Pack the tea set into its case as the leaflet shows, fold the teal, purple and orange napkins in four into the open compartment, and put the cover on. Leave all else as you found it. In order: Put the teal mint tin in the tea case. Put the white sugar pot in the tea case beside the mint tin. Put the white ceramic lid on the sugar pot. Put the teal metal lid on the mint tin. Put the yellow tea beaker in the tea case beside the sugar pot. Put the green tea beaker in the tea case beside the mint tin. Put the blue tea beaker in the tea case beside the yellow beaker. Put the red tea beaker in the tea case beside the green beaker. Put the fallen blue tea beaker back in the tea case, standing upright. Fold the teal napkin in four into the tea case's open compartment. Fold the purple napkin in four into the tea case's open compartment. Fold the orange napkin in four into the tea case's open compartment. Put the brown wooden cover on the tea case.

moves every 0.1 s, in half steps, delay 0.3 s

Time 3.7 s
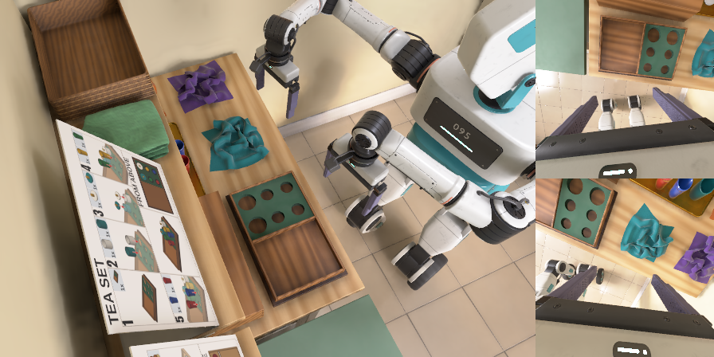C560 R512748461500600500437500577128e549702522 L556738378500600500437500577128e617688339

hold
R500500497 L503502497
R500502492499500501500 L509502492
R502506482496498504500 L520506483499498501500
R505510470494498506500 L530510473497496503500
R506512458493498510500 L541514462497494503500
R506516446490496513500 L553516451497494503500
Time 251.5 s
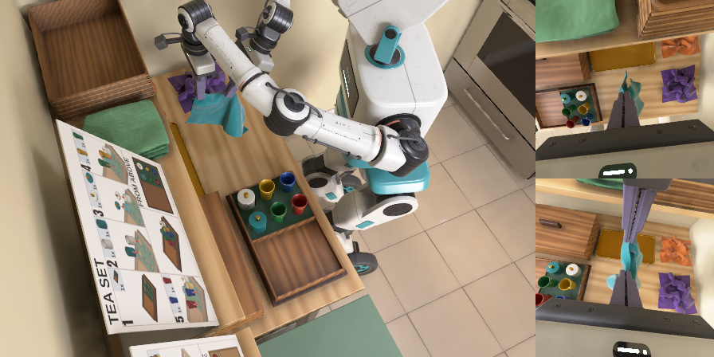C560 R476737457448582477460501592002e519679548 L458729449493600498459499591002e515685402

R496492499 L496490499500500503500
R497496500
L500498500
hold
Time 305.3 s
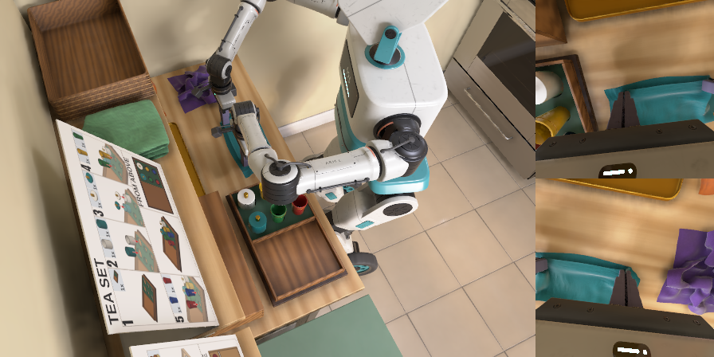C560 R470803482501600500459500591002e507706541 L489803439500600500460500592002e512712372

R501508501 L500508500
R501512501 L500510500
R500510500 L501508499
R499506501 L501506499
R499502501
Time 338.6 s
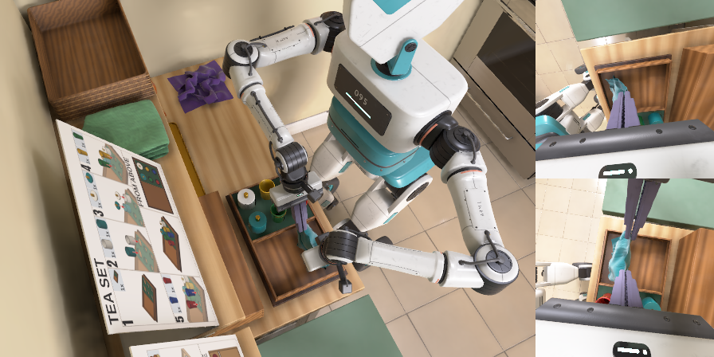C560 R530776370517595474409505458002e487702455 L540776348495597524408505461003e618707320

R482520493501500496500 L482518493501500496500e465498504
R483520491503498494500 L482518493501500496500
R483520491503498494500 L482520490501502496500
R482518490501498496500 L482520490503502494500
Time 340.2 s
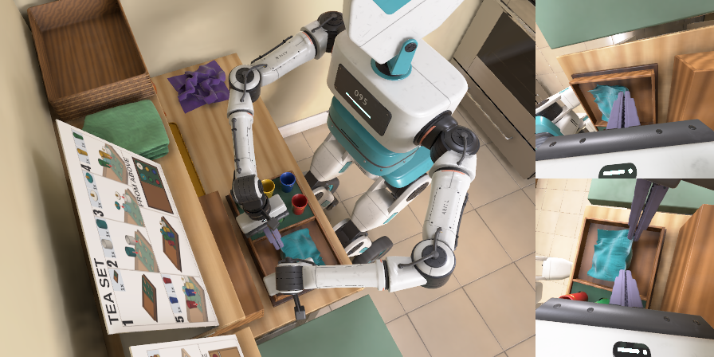C560 R515792363533593482414521454002e490718450 L524792341511594531409522465003e591714324

R486518494503498494500 L487518496501500496500
R490514496 L489514494501500496500
R492512497501498499500 L490510496
R494508497 L494508497501502499500
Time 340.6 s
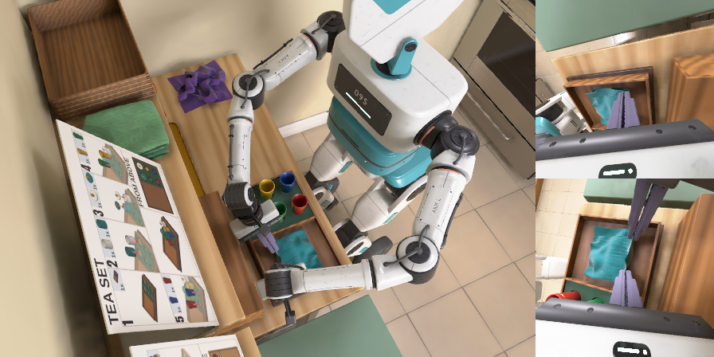C560 R512796362536592483415525454002e493722448 L521796340515594532409526467003e585717327

R496506499501500499500 L497506497
hold
hold
hold
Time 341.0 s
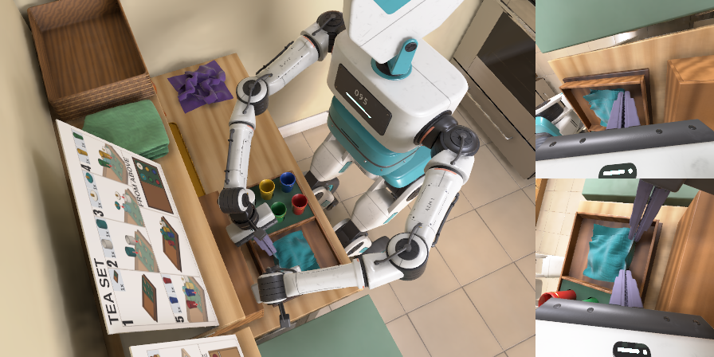C560 R510798361538591485416527453003e495724445 L520799339517593533410528468003e580719330

R497504500500500500515 L499500499500500500515
hold
hold
hold
hold
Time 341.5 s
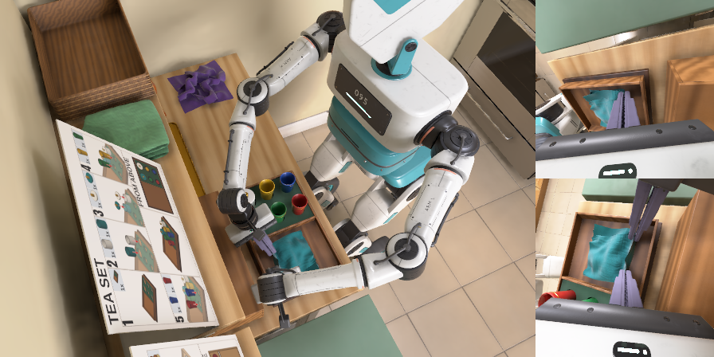C560 R510798361539591485416528453003e496725444 L520799339517593533409528468003e580719330

R500500500
hold
hold
hold
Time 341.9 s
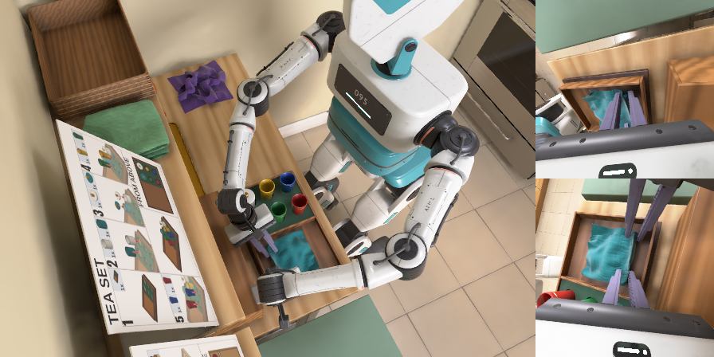C560 R510798361539591485416528453018e496725444 L520799339517593533410528468018e580719330

R497500500
R496500499499500501500 L496498499
R496500499500500503500 L493496499499498501500
R493496499499502504500 L493494499497498503500
R492490497497502506500 L492492497497498506500
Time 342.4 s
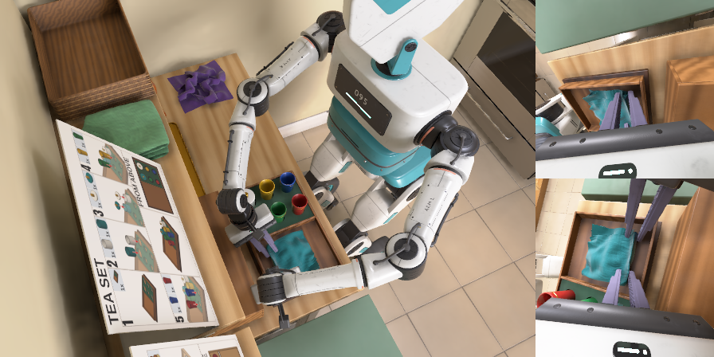C560 R510798361539591485416528453018e496725444 L520799339517593533409528468018e580719330

R490488496497502506500 L490488496497498506500
R490484496497502508500 L490484496496498507500
R492480497496504510500 L492480497496498510500
R494474500496504510500 L496472499496498510500
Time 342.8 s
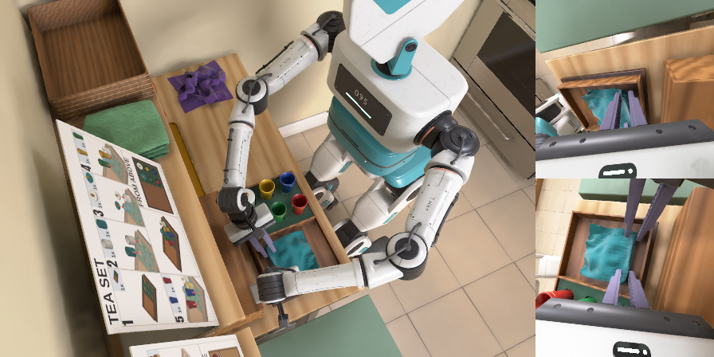C560 R508797361536592483415525454018e495724445 L518798339515594532409525467018e580718330

R497468503496504510500 L500468500496498510500
R503464509498504510500e484464515 L503466503493498510500
R504460513498504510500e483458517 L507460507491498508500
R510456518501504510500e487458518 L511456511493500507500
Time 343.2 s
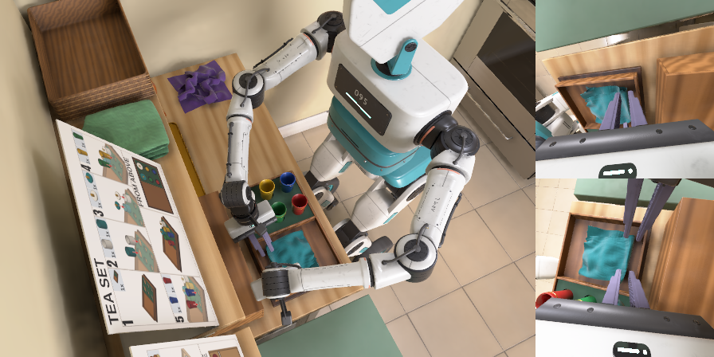C560 R506793360529594480412518455018e492720448 L516793338508595529408519464018e584715328

R511454523501504510500e489458517 L514454511494500506500
R512452524503504509500e491458517 L515454513493500504500
R511452526503504509500e494454517 L517452514491500503500
R512452527504504510500 L517452514491500506500
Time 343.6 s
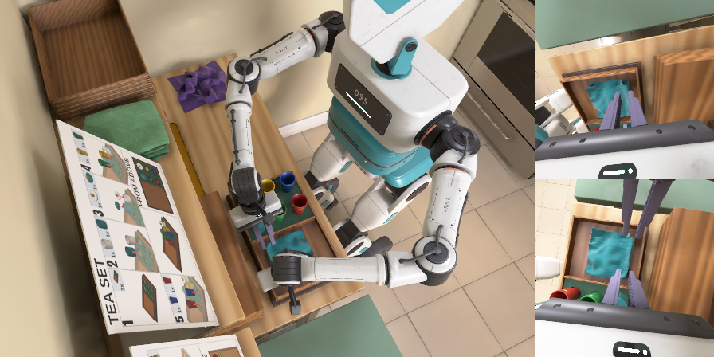C560 R507784363521595478410510458018e489711452 L517784339501597523408510463018e591710325

R512456527504504510500 L515454513493502504500
R511460523501502507500 L511460511494502503500e514472500
R508468517501502504500 L510468510494500503500
R506478511503502503500 L507478507
